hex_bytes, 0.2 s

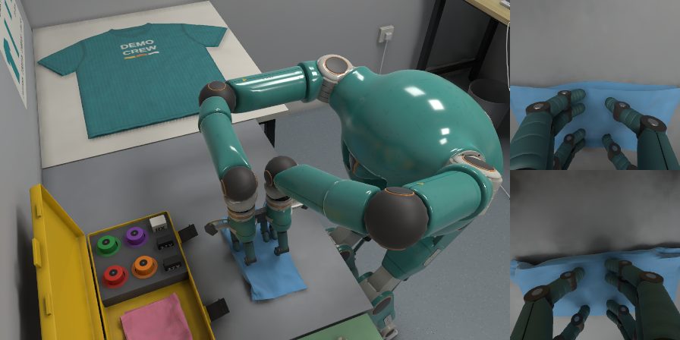R -25 891 636, 3 100 0, -34 1 94, 28, tips 0 -24 146, 12 21 146, -12 22 147. L 45 891 663, -4 100 -2, 34 0 -94, 28, tips 0 23 145, 12 -22 146, -12 -22 146. Base. Camera 1689, 0 70 72, 100 0 0

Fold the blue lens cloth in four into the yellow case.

800800800800800800D1D8008337FF8007D28088007B8806800800800800800800D028007D9800800831804800836803800800800
